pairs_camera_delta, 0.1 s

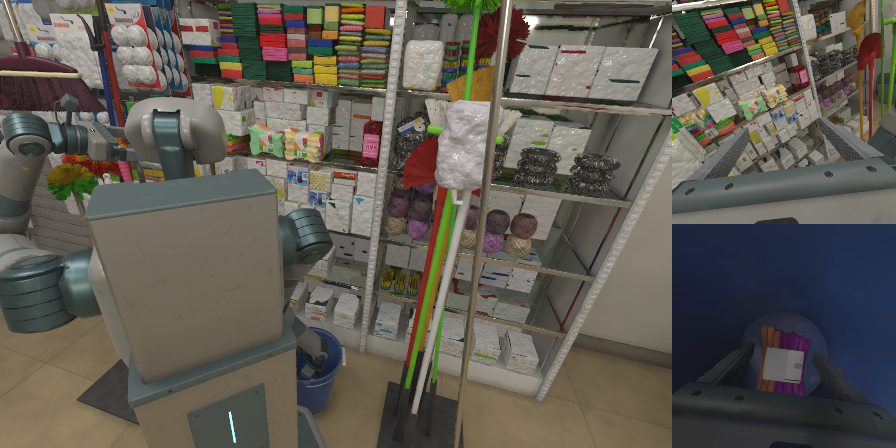R -133 702 1432, -26 79 55, 48 -39 79, 108. L -456 -206 854, 66 -10 74, 68 51 -53, 128. Camera 1347, 4 -89 -46

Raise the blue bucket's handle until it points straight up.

R: position x=-1 y=-50 z=-24 rotation rx=-0.1 ry=+0.0 rz=+0.0 | L: position x=+0 y=+0 z=+0
